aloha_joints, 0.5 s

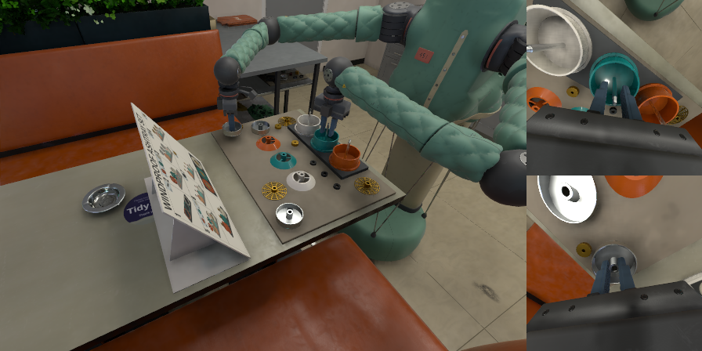R joints 80 51 -82 94 83 -91 73, 838 -329 808, 0 0 -100, 50 87 0, 16. L joints 79 24 -82 118 82 -98 107, 595 -72 834, -1 1 -100, -24 97 1, 24. Torso joints 644. Base. Camera 1242 450 1351, -43 -60 -68, -82 57 1
[1.370, 0.414, -1.431, 2.055, 1.430, -1.710, 1.861, 0.22, 1.398, 0.887, -1.432, 1.644, 1.453, -1.580, 1.274, 0.14, 0.644, 0.000, 0.000, 0.000]

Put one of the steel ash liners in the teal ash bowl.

[1.440, 0.441, -1.372, 2.009, 1.518, -1.752, 1.794, 0.22, 1.433, 0.881, -1.412, 1.877, 1.496, -1.647, 1.510, 0.00, 0.644, 0.000, 0.000, 0.000]
